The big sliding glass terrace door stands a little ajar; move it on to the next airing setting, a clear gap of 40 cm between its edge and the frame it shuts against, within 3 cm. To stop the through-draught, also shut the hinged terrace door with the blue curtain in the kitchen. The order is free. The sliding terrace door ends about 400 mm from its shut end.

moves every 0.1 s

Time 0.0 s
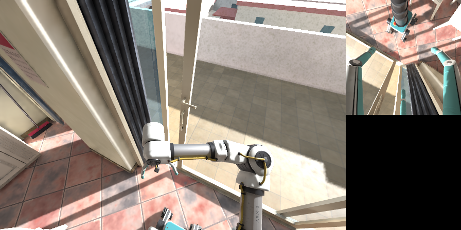C549 R485680318500600500409500541175t500404700i583548700m417548700e574621301 E524549

R498499499
R500499502502500499500t500506500i495497500m505497500
R502499506504499499500t500512500i490494500m510494500
R506500514508498497500t500512500i490494500m510494500
R509500522512497496500t500511500i491495500m509495500
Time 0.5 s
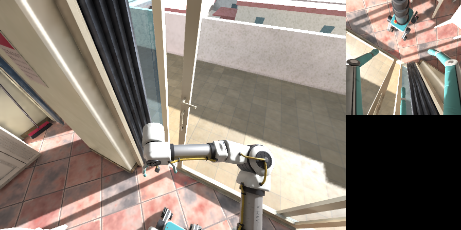C549 R486680320501600503409499541157t500415700i574542700m426542700e574621300 E524549

R513500531517496494500t500511500i490495500m510495500
R516500538520496493500t500511500i490495500m509495500
R518501542523495493500t500511500i491495500m509495500
R520503545523495493500t500511500i491494500m509494500
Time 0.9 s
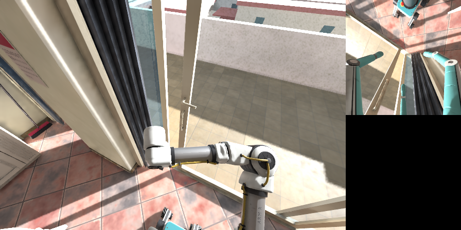C549 R491680332507597523407498536131t500429700i562536700m438536700e576619299 E524549

R520505547524494492500t500511500i491494500m509494500
R521506549524495492500t500501500i499499500m501499500
R521507551524494492500t500511500i486492500m514492500
R522509554524495492500t500502500i498499500m502499500e514506498
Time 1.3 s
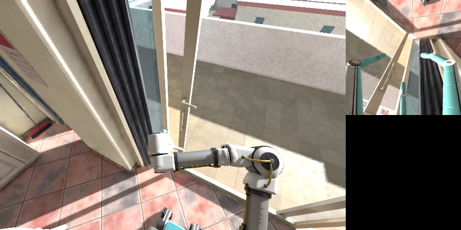C549 R499681349513587547405498530112t500438700i554531700m446531700e580620298 E524549

R522513557523494493500t500503500i497499500m503499500e514510499
R523516560523495493500
R522520562522495493500
R521522563520495494500
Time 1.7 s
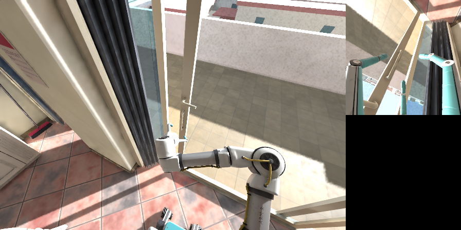C549 R506685370516572568403498524105t500441700i551530700m449530700e583623298 E524549

R519525560516496495500
R516526556512497496500e503526508
R512524546508498497500
R508520535505499498500
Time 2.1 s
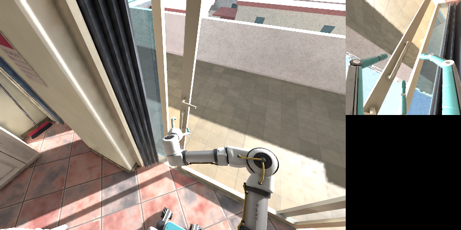C549 R512692389517560578402500521105t500441700i551530700m449530700e584631301 E524549

R504513522
R501507511
hold
hold
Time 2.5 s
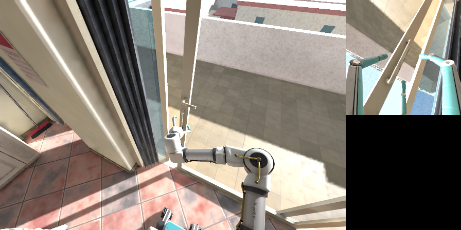C549 R514696394517558579402500520105t500441700i551530700m449530700e584635302 E524549

hold
hold
hold
R498499499
R497498499
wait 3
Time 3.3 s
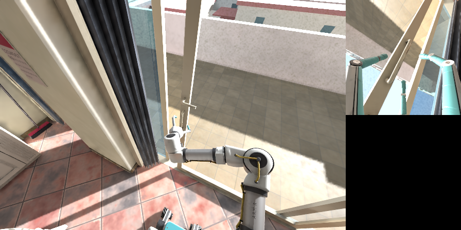C549 R513696394517558580402500520105t500441700i551530700m449530700e584635302 E524549

R499500500
R500502503t500505500i496497500m504497500
R501506508t500511500i491494500m509494500
R503512516t500511500i491494500m510494500
R505517523t500511500i490494500m510494500
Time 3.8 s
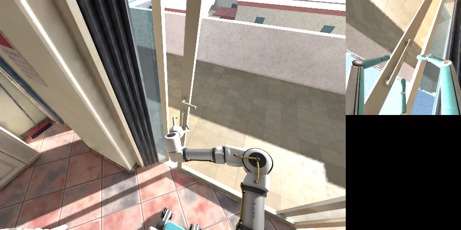C549 R514697397517558580402500520087t500451700i543525700m456525700e583636302 E524549

R507520527501500500500t500512500i490494500m510494500
R508521528t500512500i489494500m511494500e498516505
R508518524t500512500i489494500m511494500
R506513518t500513500i489494500m511494500
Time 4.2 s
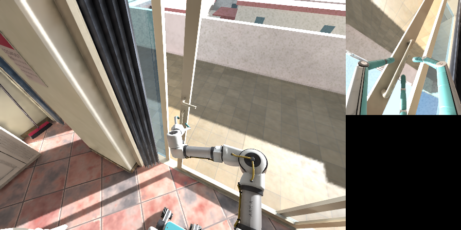C549 R517704405517558580402500520058t500465700i531518700m469518700e582641304 E524549

R503508510t500513499i489494499m511494499
Rt500513499i489493499m511493499
Rt500513500i489494500m511494500
Rt500511500i490494500m510494500
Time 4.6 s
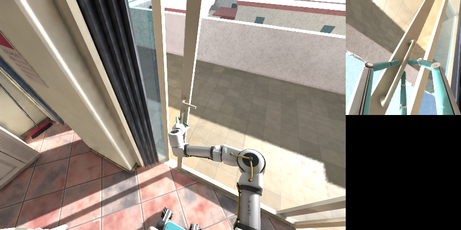C549 R518707408516558580402500520026t500483699i518510699m483510699e582643304 E524549

Rt500505500i501500500m510494500
Rt500505500i502501499m505497500
Rt500501500i498498499m501500500
R499499499t500512496i480488494m513493494
